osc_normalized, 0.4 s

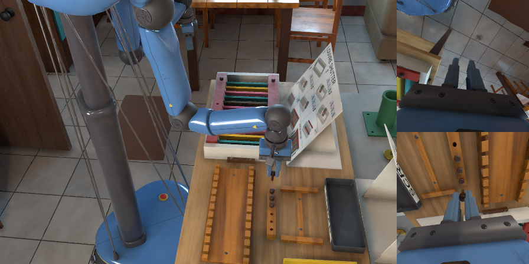R 332 -482 121, 0 1 -100, -88 48 0, 14. L 351 331 147, 6 3 -100, 24 97 4, 20. Base. Camera -171 -1277 1118, 24 71 -66, 93 -36 -6

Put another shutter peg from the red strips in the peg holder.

[-0.239, -0.436, -0.130, 0.000, 0.000, 0.000, 1.00, 0.000, 0.000, 0.000, 0.000, 0.000, 0.000, 0.58, 0.000, 0.000, 0.000]
